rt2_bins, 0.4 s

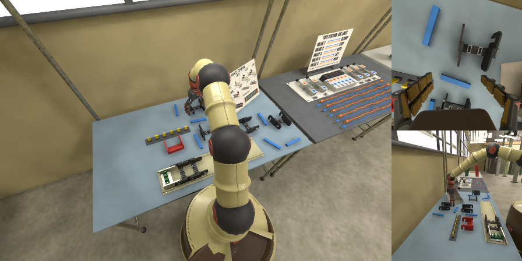R 675 -317 909, -1 1 -100, 4 -100 -1, 122. Base. Camera 39 144 1732, 47 -35 -81, -59 -81 0

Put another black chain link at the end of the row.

0 180 89 121 128 129 91 18 128 128 128
